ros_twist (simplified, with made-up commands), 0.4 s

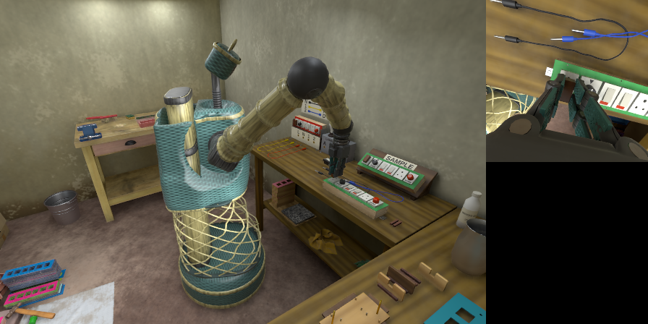R 594 -205 835, -1 0 -100, 41 -91 0, 18. Base. Camera 87 -1261 1444, 5 89 -44, 100 -8 -4

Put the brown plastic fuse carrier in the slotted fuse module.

twist: {linear: {x: 0.000, y: 0.001, z: -0.050}, angular: {x: 0.00, y: 0.00, z: 0.00}}
gripper: {position: 0.008}
cmd_vel: {linear: {x: 0.000, y: 0.000}, angular: {z: 0.000}}
